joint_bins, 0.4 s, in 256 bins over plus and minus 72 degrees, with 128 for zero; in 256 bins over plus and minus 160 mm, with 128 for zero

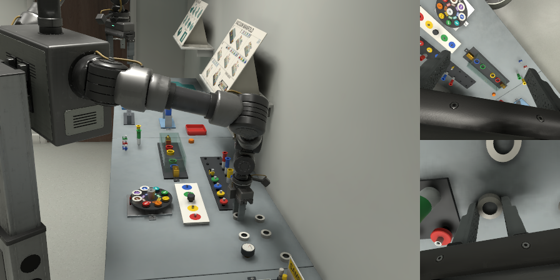R joints 79 44 -121 85 -51 -5 -22, 499 -391 16, 0 0 -100, -44 -90 -1, 34. L joints 138 12 -85 125 -69 45 -146, 313 52 503, 0 0 -100, 0 100 0, 110. Torso joints 885. Base. Camera -480 -1149 808, 67 63 -39, 70 -71 7

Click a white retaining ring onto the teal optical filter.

137 131 131 145 118 124 141 0 128 128 128 128 128 128 128 255 128 128 128 128
